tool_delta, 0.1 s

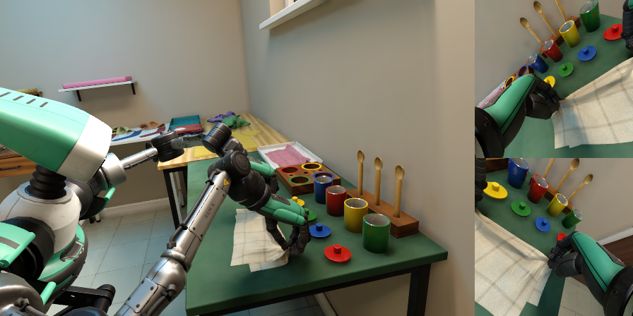R 64 373 508, -1 100 0, 99 1 17, 0, tips 17 43 122, 21 57 125, 4 56 125, -13 52 121, -28 54 110. L 35 366 702, 1 100 0, -99 1 -15, 0, tips 16 -43 123, 22 -55 125, 4 -53 124, -13 -51 122, -28 -52 109. Base. Camera 1189, -4 31 95, 99 11 0

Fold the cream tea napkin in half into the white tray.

R500510510500500500500t500513495i499492497m500496498r500500500l500501500 L500491508500500500500t501487494i499510496m500502499r500499500l500499500 B500500500
